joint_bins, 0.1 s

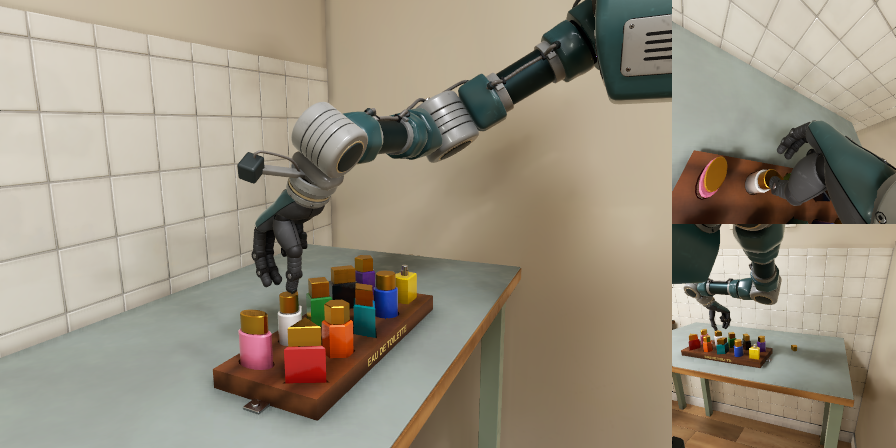R joints 58 -10 -88 76 23 -100 103, 487 206 112, -1 -1 -100, 94 -35 -1, 34, tips 15 22 124, 23 72 125, 6 71 125, -10 40 66, -22 39 59. Torso joints 845. Base. Camera 84 750 316, 49 -85 -18, -87 -49 -3

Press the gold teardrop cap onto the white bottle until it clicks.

128 127 127 126 127 129 128 90 128 128 128 128 128 128 128 128 128 128 128 128 128 128 128 128 128 128 128
